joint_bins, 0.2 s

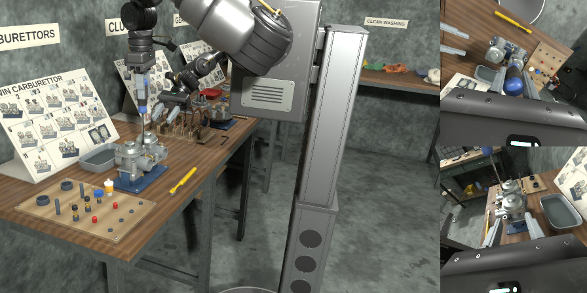R joints 62 59 -98 120 -12 8 -126, 418 -129 1008, 13 90 -42, 99 -15 0, 48. L joints 121 5 -111 117 -59 21 27, 407 40 1140, -4 0 -100, -9 100 0, 33. Torso joints 851. Base. Camera -19 987 1428, 18 -90 -40, -97 -23 6

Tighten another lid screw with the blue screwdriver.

128 128 128 128 128 128 128 110 122 132 136 129 122 124 214 0 128 128 128 128
